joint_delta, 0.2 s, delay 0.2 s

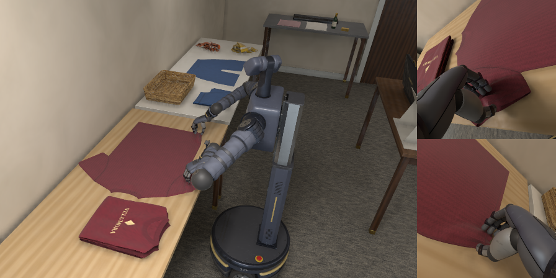R joints 39 63 -69 128 21 -68 73, 447 -236 34, 2 0 -100, 100 -3 2, 29, tips 15 25 125, 21 69 126, 4 68 125, -13 69 122, -28 71 109. L joints 55 56 -99 140 14 -97 113, 355 208 32, 0 0 -100, -92 -39 0, 28, tips 15 -25 124, 21 -68 126, 4 -68 126, -12 -69 122, -28 -71 109. Torso joints 699. Base. Camera -35 1577 1254, 18 -81 -56, -97 -25 4

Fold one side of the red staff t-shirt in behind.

R504509503488527514484501t500500500m500500500r500499500l500500500 L500500500500500500500501t500499500i500500500m499500500r500500500l500500500
